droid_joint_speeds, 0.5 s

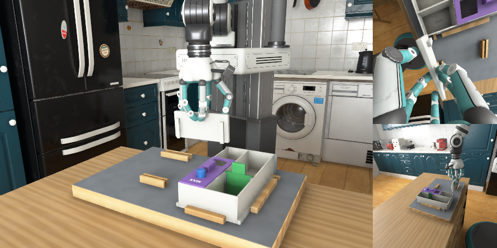R joints -39 22 129 0 31 91, 368 248 160, -2 -1 -100, 60 -80 0, 78, tips 0 -64 146, 14 -4 146, 9 11 147, -37 51 147, -11 -4 147. Torso joints 826. Base. Camera 884 801 327, -63 -74 -25, -76 65 -2

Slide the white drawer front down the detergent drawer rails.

[-0.44, 0.16, -0.28, 0.09, 0.17, 0.36, 0.60, 0.000, 0.000, 0.000, 0.000, 0.000, 0.000, 0.000, 0.000, 0.000, 0.000, 0.000, 0.000, 0.000, 0.000, 0.000, 0.000, 0.000, 0.000, 0.000]
